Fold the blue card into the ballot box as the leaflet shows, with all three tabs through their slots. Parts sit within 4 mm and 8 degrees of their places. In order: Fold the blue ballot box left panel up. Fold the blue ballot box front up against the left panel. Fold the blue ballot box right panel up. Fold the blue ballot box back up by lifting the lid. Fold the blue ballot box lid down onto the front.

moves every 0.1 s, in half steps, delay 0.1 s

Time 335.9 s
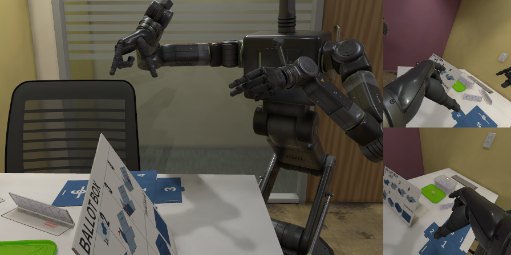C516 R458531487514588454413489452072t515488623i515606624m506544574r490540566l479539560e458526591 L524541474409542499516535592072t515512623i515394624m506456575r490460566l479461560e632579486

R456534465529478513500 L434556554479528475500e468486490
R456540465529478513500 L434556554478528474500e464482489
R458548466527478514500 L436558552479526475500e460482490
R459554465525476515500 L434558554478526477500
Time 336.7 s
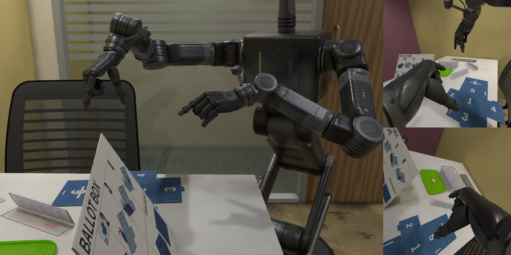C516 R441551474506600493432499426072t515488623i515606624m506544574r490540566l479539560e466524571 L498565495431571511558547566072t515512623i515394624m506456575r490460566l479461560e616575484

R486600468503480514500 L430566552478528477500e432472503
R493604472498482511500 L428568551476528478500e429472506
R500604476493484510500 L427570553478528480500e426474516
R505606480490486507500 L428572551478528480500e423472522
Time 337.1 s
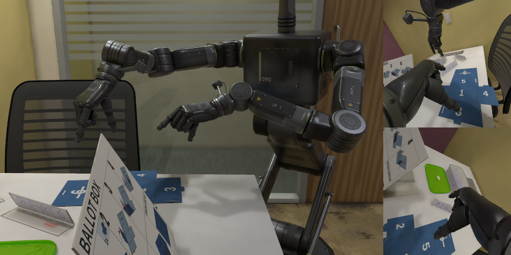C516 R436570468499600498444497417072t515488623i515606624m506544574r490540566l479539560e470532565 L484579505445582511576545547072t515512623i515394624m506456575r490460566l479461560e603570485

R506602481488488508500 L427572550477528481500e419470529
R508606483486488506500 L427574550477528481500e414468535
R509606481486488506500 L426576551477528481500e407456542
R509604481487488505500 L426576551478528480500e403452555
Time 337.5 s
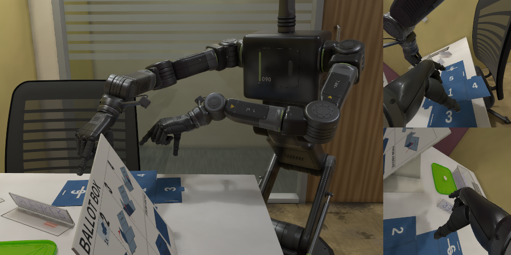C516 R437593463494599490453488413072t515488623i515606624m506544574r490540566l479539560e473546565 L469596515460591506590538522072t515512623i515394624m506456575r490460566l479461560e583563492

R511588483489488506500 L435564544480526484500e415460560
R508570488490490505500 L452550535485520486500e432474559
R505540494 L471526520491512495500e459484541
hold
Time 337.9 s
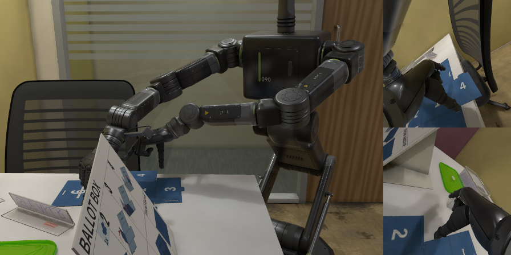C516 R438609460492598483459482411072t515488623i515606624m506544574r490540566l479539560e477552563 L458608522470595500595530504072t515512623i515394624m506456575r490460566l479461560e571557501

R504500498499500501500 L500500503
L504498501500500500500
hold
R503496503
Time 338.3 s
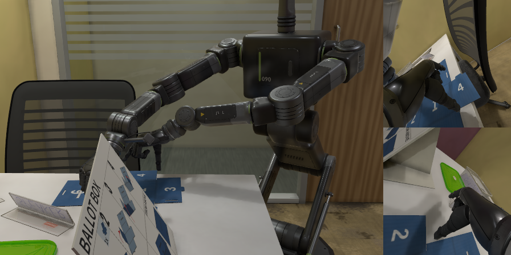C516 R438611459492598482460480411072t515488623i515606624m506544574r490540566l479539560e478553561 L456610523471596500596529501072t515512623i515394624m506456575r490460566l479461560e569556503

hold
hold
hold
hold
R506494503 L504496501
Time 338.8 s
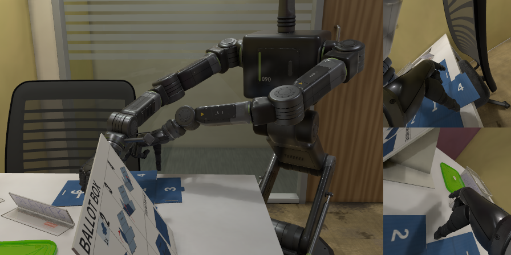C516 R438611459492598482460480411072t515488623i515606624m506544574r490540566l479539560e478553562 L456610524471596500596529501072t515512623i515394624m506456575r490460566l479461560e569556503

R506492503 L506494500
hold
hold
R504496501
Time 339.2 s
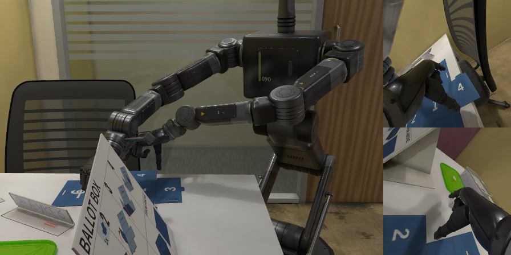C516 R438611459492598482460480411072t515488623i515606624m506544574r490540566l479539560e478553562 L457609523471596500596529501072t515512623i515394624m506456575r490460566l479461560e569556503

hold
R504498501 L503500503
R503514503 L504514501
R504530501 L504532501500498500500
R506538503 L503538500
R509530502 L503532500
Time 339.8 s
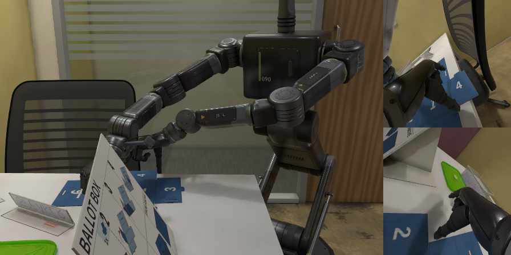C516 R438616459492598482460480411072t515488623i515606624m506544574r490540566l479539560e480555560 L457614524471596500596529502072t515512623i515394624m506456575r490460566l479461560e569559505

R513514504500502500500 L514516491
R523504502501504501500 L531506485
R535504500500508500500 L553506475
R545504495499512501500 L571506470500502500500
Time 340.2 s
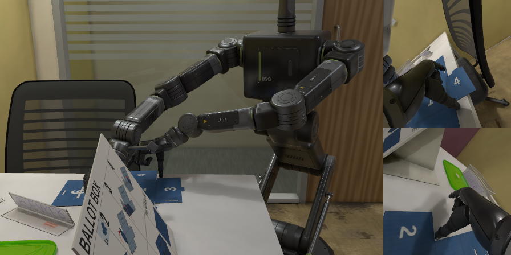C516 R441617459492598482458481411071t513488623i515606624m506544574r490540566l479539560e480556562 L461616522471596500596529502070t516510624i515394624m506456575r490460566l479461560e573561501

R549504494499512501500t504500500e495506509 L582506467t499503499e574516435
R551504492500512500500 L586506465499502501500t498504499e577514437
R549504494500512500500 L588506467e580512443
R549504494497514500500t506500501 L588506467499502501500t497504499
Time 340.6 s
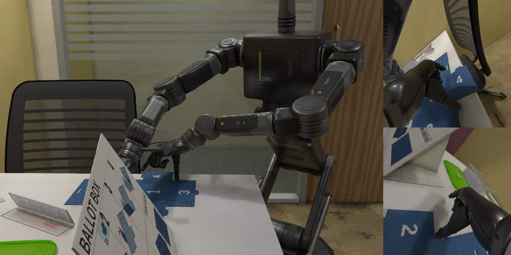C516 R450617458490598484451481415072t513488623i515606624m506544574r490540566l479539560e479557563 L476616516471596500596529501071t516511623i515394624m506456575r490460566l479461560e587563489

R554504495497514500500 L586506465
R554504495499514501500 L586506465500502500500
R556504495500512500500t505500500 L586508465500502500500t497504499
R555504493499512501500t505500500 L586506465
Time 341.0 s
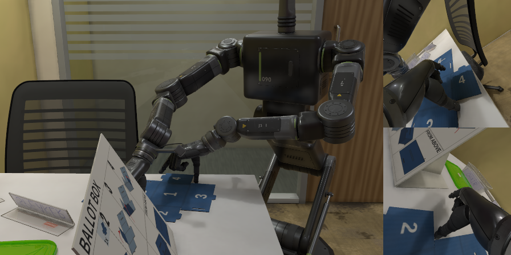C516 R459617457489598484444481419072t515488623i515606624m506544574r490540566l479539560e481559562 L491616510471596500596529500072t515512623i515394624m506456575r490460566l479461560e602564481

R555504496499512501500 L586506465
R557502498499514501500t506500500 L588506464500502500500e584488471
R558504499499514499500t506499500 L585504464e584482474
R558504499497512500500 L585504464t499502499e583480478
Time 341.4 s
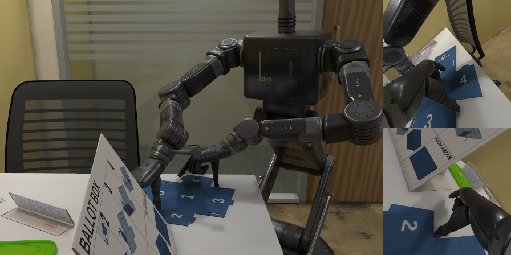C516 R469617456488598485438481424071t517489623i515606624m506544574r490540566l479539560e484562561 L507616503472596500596528499073t514513623i515394624m506456575r490460566l479461560e617561476

R558504499499512501500 L585504464500502503500
R561504499499512501500t503499500 L585504464
R559504500500514500500t502499500 L584504465500504500500t500501500
R558504502500512500500 L581504466
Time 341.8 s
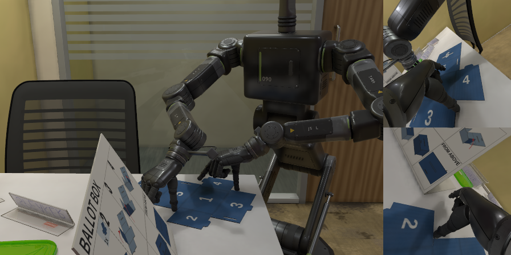C516 R478617456487598486433480428071t517488623i515606624m506544574r490540566l479539560e487563559 L520616497471596500596529499073t514513622i515394624m506456575r490460566l479461560e629559474

R544504502499510501500t502498499 L562504471500502500500t500501500
R527504503t502498499 L540504480
R510494504e497496497 L519494491
R502482504t501498499 L510482495
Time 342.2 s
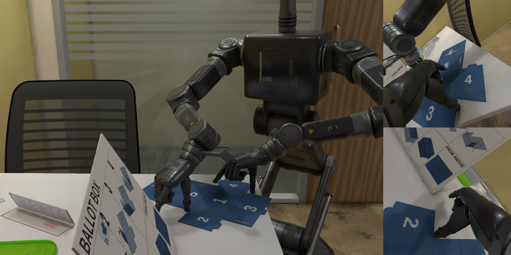C516 R485617456486598486430480432071t516488623i515606624m506544574r490540566l479539560e490565557 L530616493471596501596529497071t516511623i515394624m506456575r490460566l479461560e640554472

R497480503 L504480498
Rt498500500 Lt500499500
R500494503t498501501 L500494506
Rt498501501
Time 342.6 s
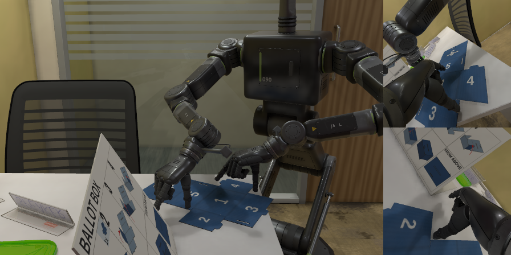C516 R485615456485598486429480432073t516487622i515606624m506544574r490540566l479539560e489563557 L531613492471596501596529497072t515512623i515394624m506456575r490460566l479461560e642552472

hold
hold
hold
R497498503 L497500503
hold
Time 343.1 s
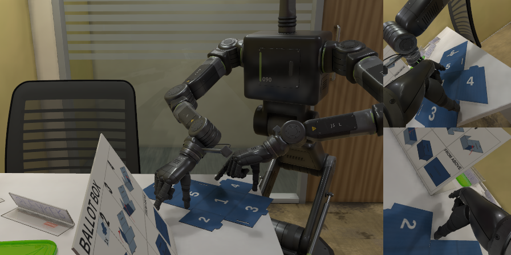C516 R484614456485598486429480432072t515488623i515606624m506544574r490540566l479539560e489563557 L531613492471596501596529497072t515512623i515394624m506456575r490460566l479461560e641552472

hold
L499498501
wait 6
R500498503
Rt500504501i500498501 L500496503t500492502i500502501
R500492503t500509502i500493502 L500492503t500486502i500507502
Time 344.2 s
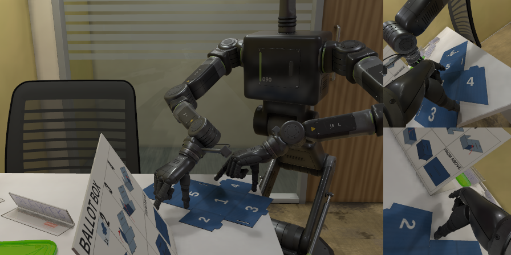C516 R484615456485598486429480432072t515488623i515606624m506544574r490540566l479539560e489563557 L531613492471596501596529497072t515512623i515394624m506456575r490460566l479461560e641553472

R500484503t500513501i500488501 L499484501t500485500i499512502
R503478500504498496500t500512500i500488500 L494476497500496503500t500488495i499512501
R510478498508494491500t500508500i500492498 L487472496499490507500t500489488i500506499
R515482495509490487500i500492490 L481476494499484510500t501489484
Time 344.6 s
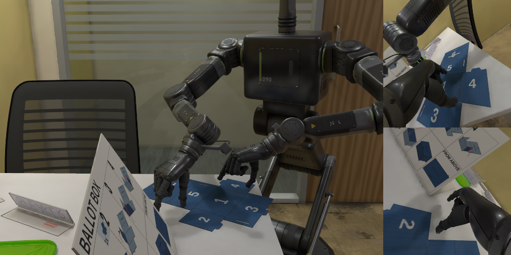C516 R484612456487598487430482431050t515502627i516591625m506544574r490540566l479539560e488563557 L530610492470595500595530499046t515494622i515410627m506456575r490460566l479461560e641552471

R518488495509488487500t500501497i500488482 L477482492498482511500t500494490i500504490
R515494495509488487500t500505493i500490485 L476488491498482511500t500495493i500509484
R517500496511488485500t501511485i500497493 L476494491498482511500t500497497i501510483
R517506496511488485500t500510484i500498498 L476500491498482511500t500498499i500503499
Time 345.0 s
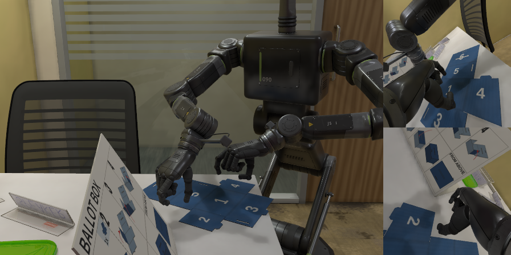C516 R488611455496600493434493425038t516508621i516577608m506544574r490540566l479539560e488560555 L525607490463593496592537509032t516484608i515419614m506456575r490460566l479461560e641558474

R518512495509488484500t500508492i500499499 L474504493498482511500t501490497i501508500m500500498r500500498l500500498
R518516495508488486500t500506503i502490497m500500498r500500498l500500498 L474508493496480513500t500500499i500502497m500500499r500500499l500499500
R517518496509488487500t500501498i500499500m500499500r500500499l500501500 L474512493498480514500t501494498i501506495m500500499r500500499l500500499
R513516498508490488500t500503497i500496499m500500499l500500499 L480512492498484511500t501491498i502509496m500500497r500500497l500500498
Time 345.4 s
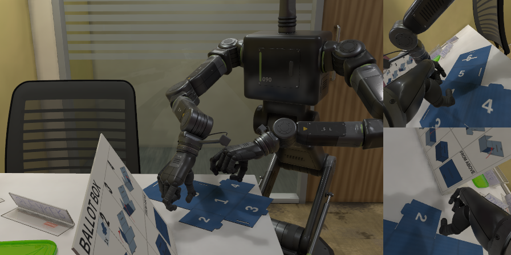C516 R492614454506600500440504420024t516518612i517572607m506544573r490540565l479539559e490560553 L520608487457590489587544520023t516479606i516426609m506456573r490460565l479461559e640568479

R510512498507492490500t500499495i499505501m500500501r500500501l500500501 L483508495499488507500t500503501i500498499m500500501r500500501l500500501e489526517
R506506500
Rt500498499 Ll500500502
L500500503499500501500
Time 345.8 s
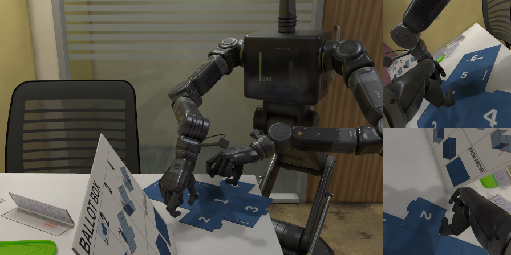C516 R494616454512599505444510418027t516518607i516576607m506544574r490540566l479539559e493559551 L517610486454588486584548526026t516481607i516424608m506456574r490460566l478461560e637574483

hold
hold
hold
R500508503 L500506500
R500518506 L500518500
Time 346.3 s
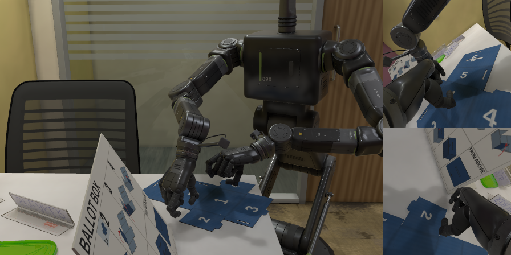C516 R494616454512599504444510418027t516518607i516576607m506544574r490540566l479539559e493559551 L517610486453587486584549525027t516482607i516424608m506456574r490460566l478461560e638575483

R502528507 L500526500
R503530508 L500528500
R505528507 L500526500
R506522508500500500500 L500524503
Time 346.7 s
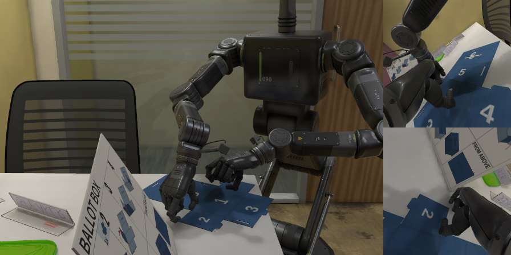C516 R494622455512599504444510418027t516518607i516576607m506544574r490540566l479539559e494562552 L517615486454587486584548525027t516482607i516424608m506456574r490460566l478461560e638578485

R505512510 L500520503
R506506514 L500518503
R506506517 L500514500
R506504517 Lt500501500
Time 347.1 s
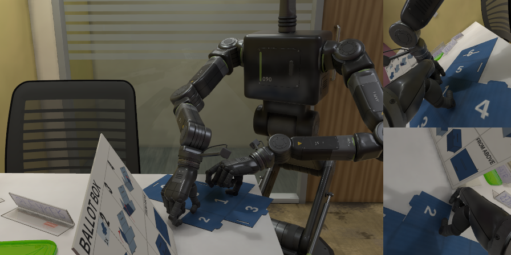C516 R495623456511599504444510418027t516518607i516576607m506544574r490540566l479539559e494564553 L517618486453587486584549525027t516482607i516424608m506456574r490460566l478461560e638579487

R505500513i500499501 L501512499500500500500
R502496510
R502488507i500496501
R502480507i500495501e489488500 Lt500502500
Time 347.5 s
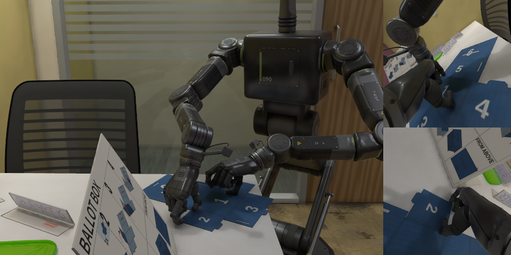C516 R496623457511599504444510418029t516518607i516580608m506544574r490540566l479539559e492564554 L517618486454588487584547525027t516482606i516424608m506456574r490460566l478461560e637578486

R503468508i500494500
R506462511i501493499
R508460515i501492498
R512460519
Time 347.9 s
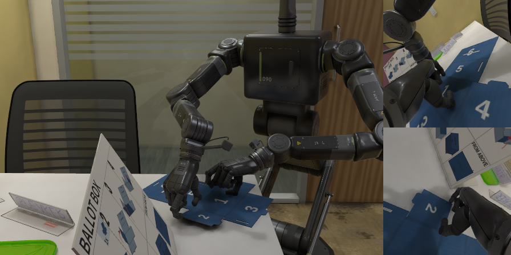C516 R496618458511599504444510418029t516518607i515580609m506544574r490540566l479539559e490562555 L517618486455588487584547525027t516482606i516424608m506456574r490460566l478461560e637578486

R515460525i501491497
R517464526504500498500i501491497
R508470512514498491500i501491497
R498480493522498485500i501492498
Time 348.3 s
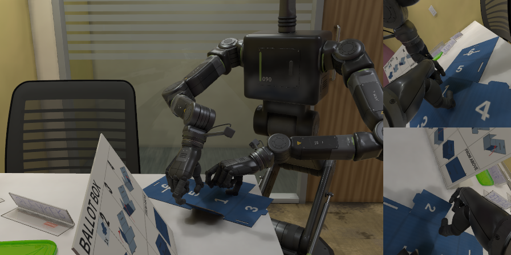C516 R498609462512599505444511418027t516518607i516577607m506544574r490540566l479539559e486559556 L517618486455588487584547525028t516483606i516424608m506456574r490460566l478461560e637578486

R485508469518498487500
R477538457i500502501
R480566468i499505502
R491570486i499505502
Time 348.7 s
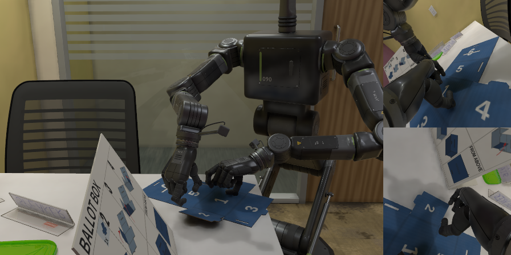C516 R496611458519597515446523419024t516518607i517571606m506544574r490540566l479539559e493556550 L517618486454588487584547525028t516482606i516424608m506456574r490460566l478461560e637578486

R502548510
R509518522
R509486522497498503500i500501500
R505472518494498503500e467498524
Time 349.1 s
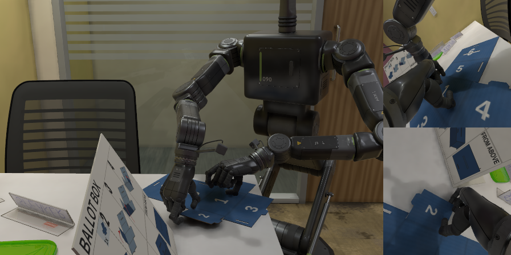C516 R496621458518597514446522419027t516518607i516576608m506544574r490540566l479539559e494560550 L517618486454588487584547525028t516482606i516424608m506456574r490460566l478461560e637578486

R502476510494498503500e475494515
hold
hold
hold
